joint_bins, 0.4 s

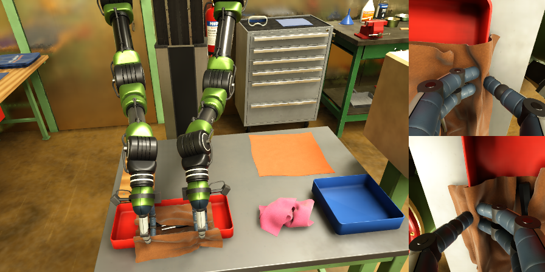R joints -16 47 37 -16 -33 -159, 812 -30 895, 21 2 -98, -97 -9 -21, 4, tips 0 -13 147, 12 8 147, -12 8 148. L joints -12 38 53 -22 -42 -152, 793 113 893, 21 3 -98, 97 12 22, 6, tips 0 16 146, 12 -6 148, -12 -8 147. Torso joints 658. Base. Camera 1353 162 1560, -84 -4 -54, -3 100 -4

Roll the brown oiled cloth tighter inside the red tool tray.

128 128 127 128 128 129 0 128 125 128 128 124 128 128 128 128 128 129 127 128 128 128 0 128 128 128 128 130 128 128 133 128 128 128 128 128
